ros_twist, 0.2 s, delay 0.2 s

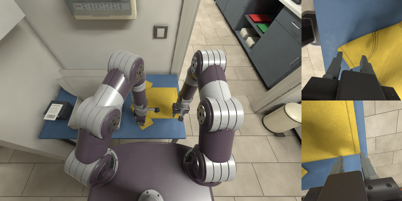R 384 -181 45, 0 0 -100, 0 -100 0, 43. L 341 51 54, -1 0 -100, 99 -12 -1, 47. Base. Head 0 58. Camera 12 -1 826, 53 0 -85, 0 -100 0

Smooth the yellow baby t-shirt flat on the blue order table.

right_twist: {linear: {x: 0.005, y: 0.007, z: -0.013}, angular: {x: 0.00, y: 0.00, z: 0.00}}
right_gripper: {position: 0.040}
left_twist: {linear: {x: -0.001, y: -0.006, z: -0.024}, angular: {x: -0.01, y: 0.02, z: 0.21}}
left_gripper: {position: 0.044}
cmd_vel: {linear: {x: 0.000, y: 0.000}, angular: {z: 0.00}}
head: {pan: 0.00, tilt: 0.00}
